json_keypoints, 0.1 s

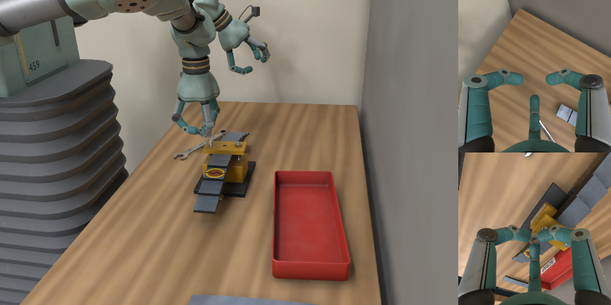R 416 77 962, 0 -1 -100, 100 10 0, 12, tips 0 -15 132, 12 7 132, -12 7 132. L 497 419 1039, 57 25 -78, 75 -55 37, 41, tips 0 28 133, 25 -14 133, -25 -14 133. Base. Camera 698 -824 1368, -21 87 -44, 98 21 -4
{"right": {"points": [415.8, 78.0, 1081.5, 400.0, 75.6, 961.5, 432.4, 78.9, 961.6], "thumb": [0.0, -15.0, 132.0], "index": [12.0, 6.7, 131.8], "middle": [-11.9, 7.3, 131.6]}, "left": {"points": [428.1, 389.2, 1132.7, 519.6, 402.1, 1050.4, 474.0, 435.8, 1027.6], "thumb": [0.0, 28.3, 132.8], "index": [24.9, -14.3, 132.9], "middle": [-24.9, -14.3, 133.1]}, "base": [0.0, 0.0, 0.000]}

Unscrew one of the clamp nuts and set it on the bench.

{"right": {"points": [381.0, 57.3, 1081.3, 370.7, 59.4, 961.4, 390.2, 55.0, 961.3], "thumb": [0.0, -10.0, 128.0], "index": [6.0, 4.7, 128.8], "middle": [-7.9, 3.3, 128.6]}, "left": {"points": [427.8, 389.3, 1132.8, 519.3, 402.3, 1050.4, 473.8, 435.9, 1027.7], "thumb": [0.0, 28.2, 132.5], "index": [24.7, -14.2, 132.7], "middle": [-24.7, -14.1, 133.0]}, "base": [0.1, 0.0, 0.000]}
